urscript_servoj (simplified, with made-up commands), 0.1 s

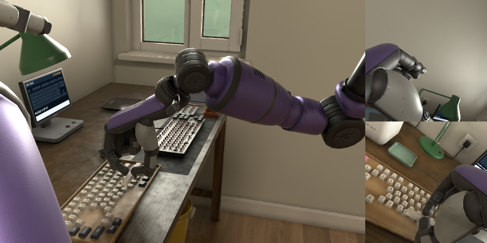R joints 10 24 -21 118 6 -82 32, 682 -319 52, 2 0 -100, 100 -7 2, 0, tips 29 66 195, 32 98 198, 11 79 110, -17 75 98, -39 73 89. L joints 25 24 -16 120 57 -46 62, 752 84 503, 12 -97 -19, -98 -9 -16, 168, tips 26 18 216, 37 -182 218, 7 -183 219, -22 -184 213, -49 -181 180. Torso joints 554. Camera 324 543 547, 23 -91 -34, -97 -25 3
right: servoj([0.1740, 0.4167, -0.3644, 2.0515, 0.1092, -1.4341, 0.5661])
right: rq_move(255)
right: set_thumb([0.029, 0.066, 0.195])
right: set_index([0.032, 0.098, 0.198])
right: set_middle([0.011, 0.079, 0.110])
right: set_ring([-0.017, 0.075, 0.098])
right: set_little([-0.039, 0.073, 0.089])
left: servoj([0.4285, 0.4272, -0.2738, 2.0973, 0.9876, -0.7981, 1.0906])
left: rq_move(0)
left: set_thumb([0.026, 0.018, 0.216])
left: set_index([0.037, -0.182, 0.218])
left: set_middle([0.007, -0.183, 0.219])
left: set_ring([-0.022, -0.184, 0.213])
left: set_little([-0.049, -0.181, 0.180])
set_torso([0.554])

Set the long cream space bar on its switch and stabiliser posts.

right: servoj([0.1476, 0.4773, -0.2953, 2.0550, 0.1846, -1.4023, 0.5368])
right: set_thumb([0.030, 0.070, 0.194])
right: set_index([0.033, 0.094, 0.196])
right: set_ring([-0.017, 0.075, 0.097])
right: set_little([-0.038, 0.073, 0.089])
left: servoj([0.4290, 0.4268, -0.2740, 2.0974, 0.9858, -0.7991, 1.0916])
